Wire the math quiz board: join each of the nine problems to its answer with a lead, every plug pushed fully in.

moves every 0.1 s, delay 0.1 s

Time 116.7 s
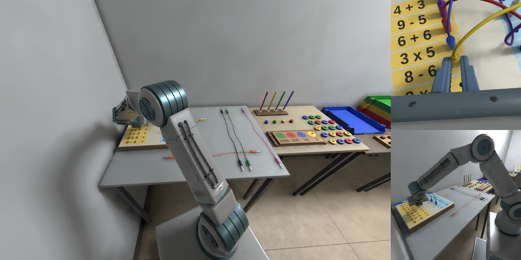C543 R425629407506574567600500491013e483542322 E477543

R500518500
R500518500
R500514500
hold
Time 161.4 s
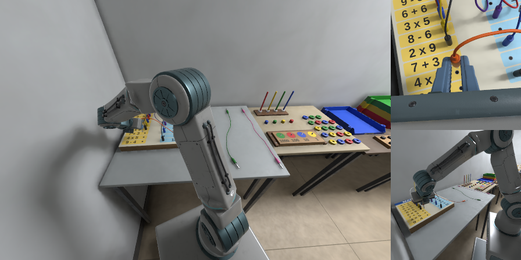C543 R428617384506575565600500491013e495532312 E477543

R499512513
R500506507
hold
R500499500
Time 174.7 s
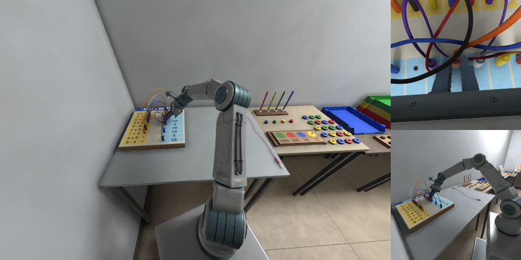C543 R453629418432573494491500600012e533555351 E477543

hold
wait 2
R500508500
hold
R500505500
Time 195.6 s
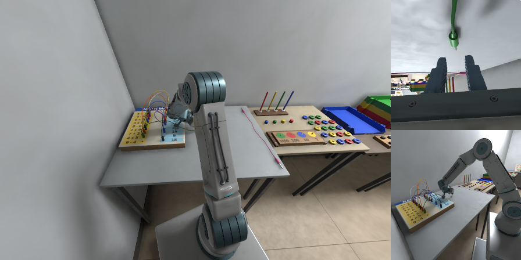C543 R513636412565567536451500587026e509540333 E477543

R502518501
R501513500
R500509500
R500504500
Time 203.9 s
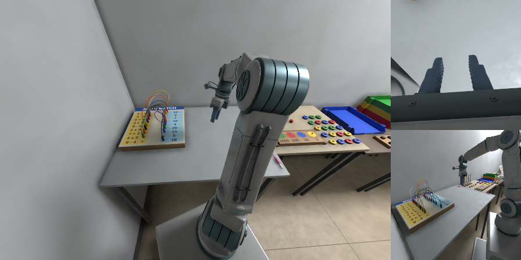C543 R530607385484598485554522581036e537527310 E477543

R566507475487519479500
R566507475486520479500
R565507476484520480500
R565508477483521482500
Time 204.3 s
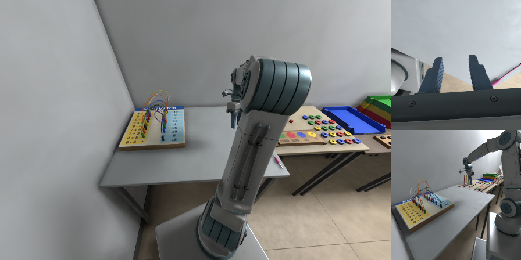C543 R557609376506595469579514559036e539528311 E477543

R563509476482521484500e525518527
R560515475481520486500
R557521474481518489500
R551528474484514492500
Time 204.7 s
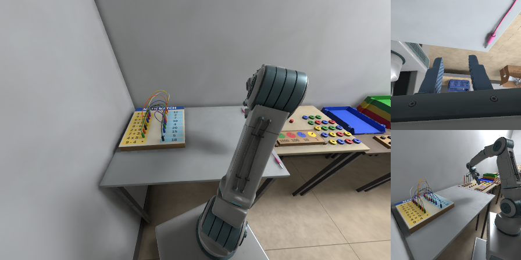C543 R583613366513581443595505530036e548535322 E477543

R546533473488511494500
R538533475492507496500
R531530478496503498500
R521521484
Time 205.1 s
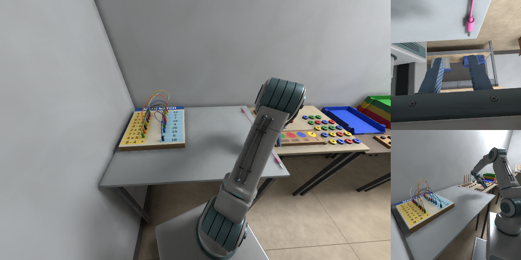C543 R602626355509568427599501513036e559545331 E477543

R513513490
R506506497
R502502499500500500500
R500500500
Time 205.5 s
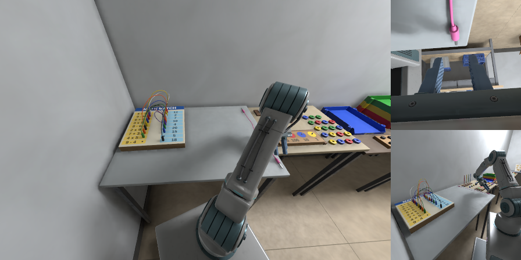C543 R609632351509567426599500512036e563547331 E477543

hold
R500500501500500500490
R500503500
R500507499
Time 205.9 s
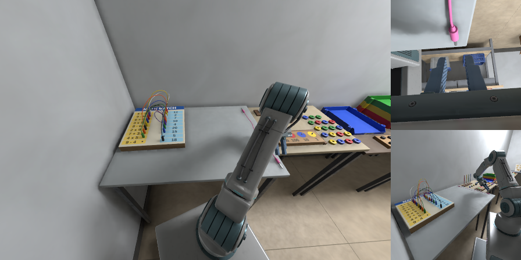C543 R609632351509567426599500512026e563547332 E477543

R499514497500499500500
R500518496
R500519497
R501517499
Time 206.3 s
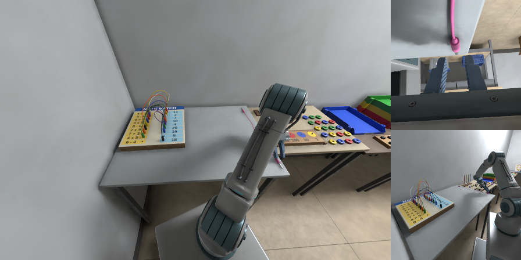C543 R609638350509567426599500513026e564548333 E477543

R500513500
R500509500
R500505500
hold
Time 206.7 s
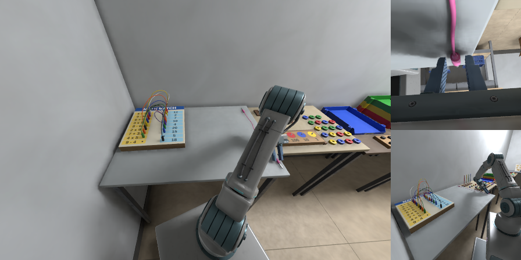C543 R609643350509567426599500513026e565551335 E477543

hold
R499499500500500500474
hold
hold
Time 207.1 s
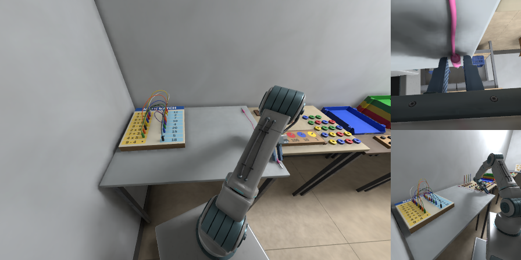C543 R609644350509567426599500513013e565551335 E477543

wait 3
R499494500
R498486501
R496472503
R493461504e491485487
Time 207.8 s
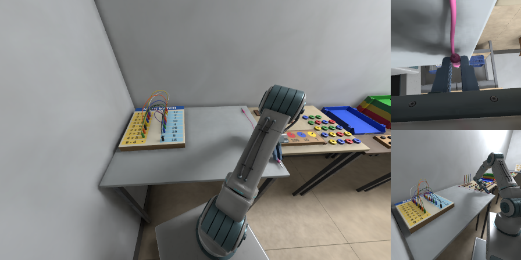C543 R609641350509567426599500513013e564550334 E477543

R481454505
R468454506500500499500
R453466507499500498500
R443480507499501498500
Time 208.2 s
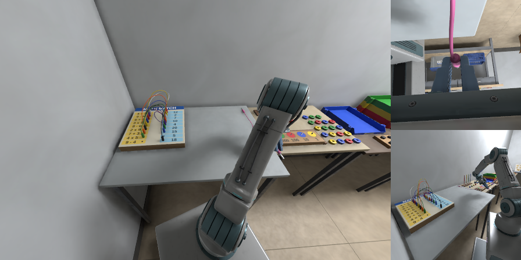C543 R601624352510567427599500513013e557542328 E477543

R438493506499502497500
R436498506499503496500
R436500506499504494500
R437501506499505492500
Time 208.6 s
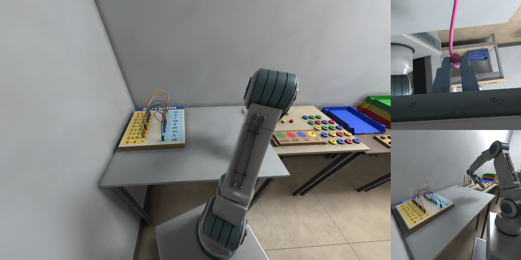C543 R577618354512566426599495511013e546536325 E477543

R437500506501505490500
R437499505503504489500
R437497505507502489500e476492492
R438496505511501488500
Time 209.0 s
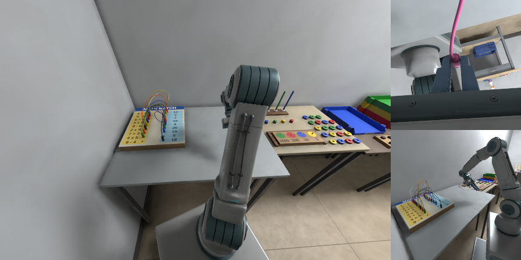C543 R550618356517565426598481505013e535534325 E477543

R439494505515499488500
R439493504518498488500
R439492503519496489500
R439493502519495489500
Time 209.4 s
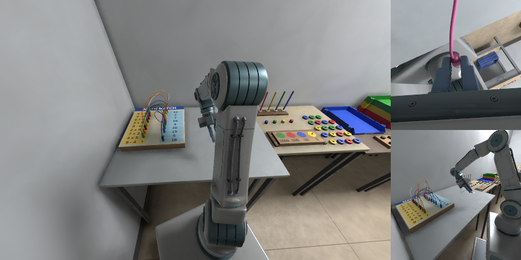C543 R525616357530574440593463501013e524530318 E477543

R439494502519494491500
R438494502520493493500
R438493501520493496500
R438492500521492499500
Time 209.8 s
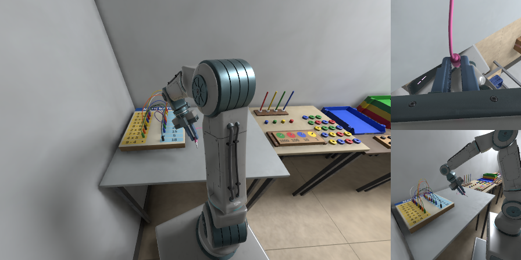C543 R499613358544582465587451496013e515527311 E477543

R437492499523490503500
R437492498525489507500
R440492496526489510500
R444493496526490513500
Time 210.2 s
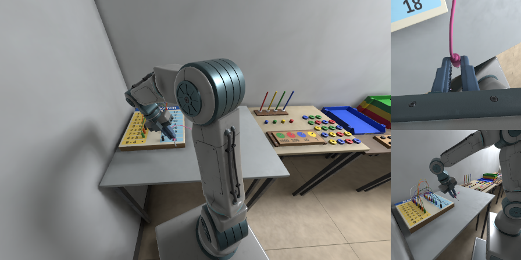C543 R473610357544590499589456492013e509526304 E477543

R447495497527491514500
R450498500527493515500
R451503505527494515500
R451508512526496515500
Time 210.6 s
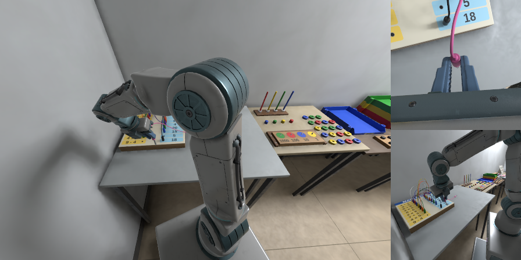C543 R451608356525589539597477491013e508523295 E477543

R454517521520497513500e479508519
R461524529514498510500e474513529
R475525532508500506500
R487522529
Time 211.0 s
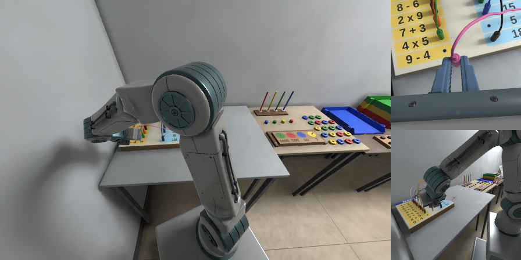C543 R432614363507577564600498491013e500526300 E477543

R496516522
R499512515
R500506507500499500500
hold
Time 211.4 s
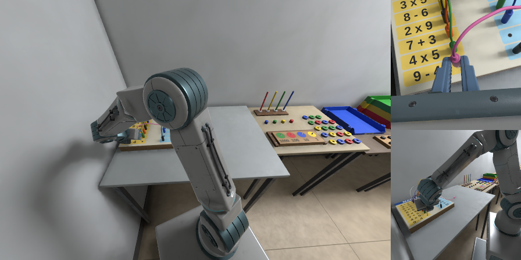C543 R428621372506575566600500491013e494531308 E477543

R501500501
hold
hold
hold
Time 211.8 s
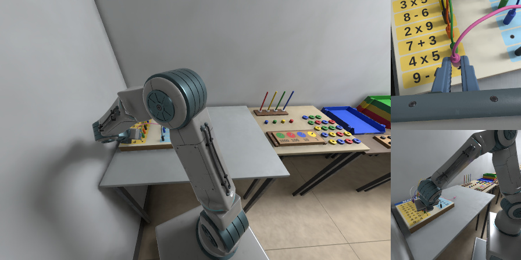C543 R428622373505575566600500492013e494531308 E477543

R501500500
hold
R501499500
hold
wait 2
